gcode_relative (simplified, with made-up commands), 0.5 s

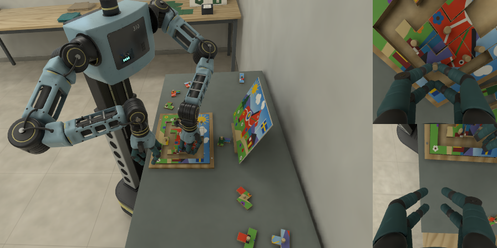R 343 -247 169, 0 0 -100, 83 56 0, 24, tips 18 -20 131, 19 20 131, -19 19 131, -19 -19 131. L 389 -41 39, -2 -2 -100, 17 98 -2, 6, tips 19 12 130, 19 -11 131, -19 -5 129, -19 6 128. Base. Camera 832 -630 855, -46 59 -67, 83 55 -8

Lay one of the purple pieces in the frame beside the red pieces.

T1 G91 G1 X0.0 Y0.0 Z0.0 A0.0 B0.0 C0.0 S24.0
T2 G91 G1 X-0.9 Y-0.2 Z-9.3 A0.0 B0.0 C0.0 S0.0
